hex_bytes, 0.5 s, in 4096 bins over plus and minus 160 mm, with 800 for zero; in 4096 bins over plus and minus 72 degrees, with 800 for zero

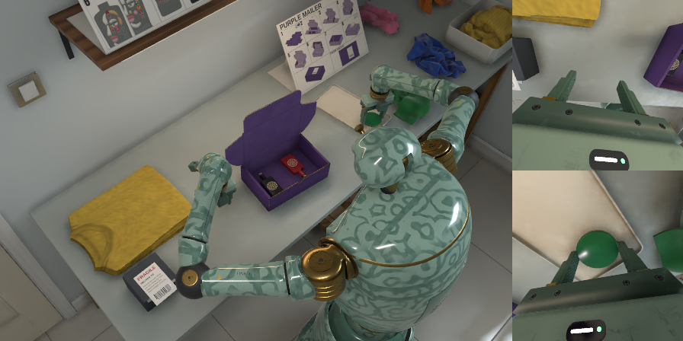R 449 1402 1304, 0 100 -1, 94 0 35, 72. L -118 1249 799, -5 100 7, 83 0 56, 75. Base. Camera 1422, 0 80 60, 100 0 0

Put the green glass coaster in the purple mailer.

7D37B943C7FF8027E46E780080080080080080050B800800800
